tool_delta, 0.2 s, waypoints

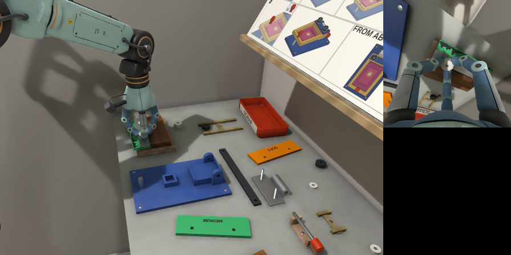R -136 473 726, 0 100 0, -27 0 96, 20, tips 0 -18 146, 16 9 146, -15 9 146. Base. Camera 523, 0 53 85, 100 0 0

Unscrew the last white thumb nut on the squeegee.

R500500500500500445485t500513494i485489491m516491491 B499500500
